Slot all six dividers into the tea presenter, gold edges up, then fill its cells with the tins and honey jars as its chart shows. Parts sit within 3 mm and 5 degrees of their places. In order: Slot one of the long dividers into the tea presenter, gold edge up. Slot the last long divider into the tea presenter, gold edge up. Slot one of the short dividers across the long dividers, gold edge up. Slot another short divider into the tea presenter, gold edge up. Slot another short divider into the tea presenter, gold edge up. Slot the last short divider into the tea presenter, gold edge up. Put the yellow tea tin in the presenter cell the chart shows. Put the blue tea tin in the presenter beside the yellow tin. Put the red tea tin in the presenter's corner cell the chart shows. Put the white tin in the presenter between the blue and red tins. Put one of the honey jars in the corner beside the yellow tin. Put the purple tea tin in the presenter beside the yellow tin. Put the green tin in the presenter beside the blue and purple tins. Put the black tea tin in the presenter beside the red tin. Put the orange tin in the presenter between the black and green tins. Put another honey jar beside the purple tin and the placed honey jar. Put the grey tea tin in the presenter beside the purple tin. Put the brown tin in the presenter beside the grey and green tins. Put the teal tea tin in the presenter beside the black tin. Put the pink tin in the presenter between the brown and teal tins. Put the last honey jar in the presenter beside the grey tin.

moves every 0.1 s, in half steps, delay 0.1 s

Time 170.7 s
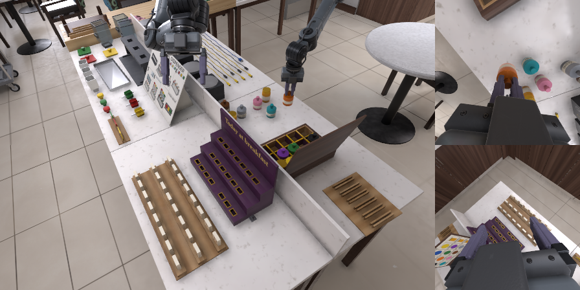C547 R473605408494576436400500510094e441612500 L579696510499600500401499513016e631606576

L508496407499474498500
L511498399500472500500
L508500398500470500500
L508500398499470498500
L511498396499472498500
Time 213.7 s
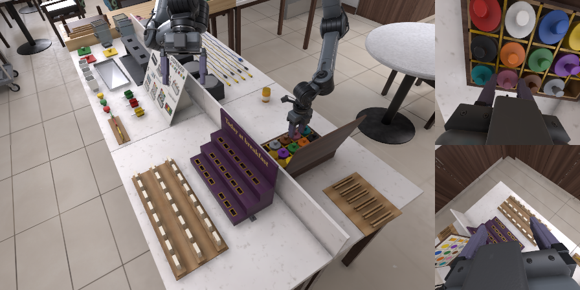C547 R473605408494576436400500510094e441612500 L578712460500600500412500453056e618626528

L495480507
L492468521
L484468549
L478474573
L476484593e523488563
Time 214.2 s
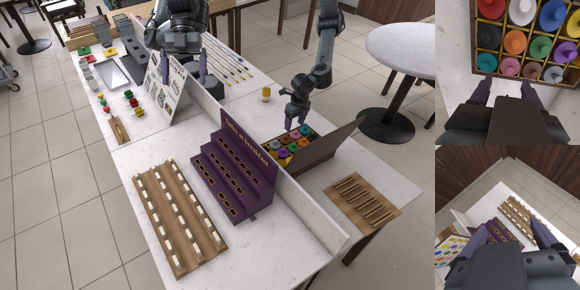C547 R473605408494576436400500510094e441612500 L574705470500600500412500453063e616626538

L476492602e544480555
L475498605e557472546
L475502605e564466530
L475502605e566464510
L475502605e565466492
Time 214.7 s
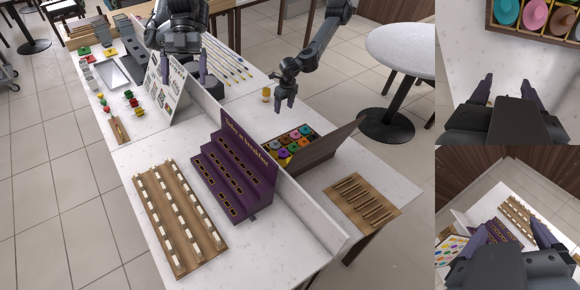C547 R473605408494576436400500510094e441612500 L568704495500600500412500452063e628620548

L475504605e556470477
L475504605e546476464
L475504607e530486452
L476504606e514496448
L479508603e497506451
